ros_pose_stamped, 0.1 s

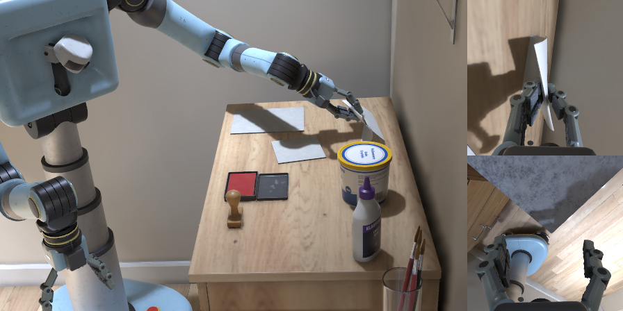R 513 -241 -14, -2 0 -100, 0 -100 0, 104. L 483 603 63, 49 63 -60, 38 47 80, 2. Camera 1514 -591 807, -70 53 -47, 64 76 -9
right_pose: {position: {x: 0.5131, y: -0.2410, z: -0.0139}, orientation: {x: 1.000, y: 0.000, z: -0.009, w: 0.002}}
right_gripper: {position: 0.1040}
left_pose: {position: {x: 0.4830, y: 0.6031, z: 0.0634}, orientation: {x: 0.297, y: 0.845, z: 0.422, w: 0.142}}
left_gripper: {position: 0.0023}

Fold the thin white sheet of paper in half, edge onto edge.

right_pose: {position: {x: 0.5130, y: -0.2410, z: -0.0138}, orientation: {x: 1.000, y: 0.000, z: -0.009, w: 0.002}}
left_pose: {position: {x: 0.4714, y: 0.5888, z: 0.0339}, orientation: {x: 0.282, y: 0.830, z: 0.457, w: 0.153}}
left_gripper: {position: 0.0000}
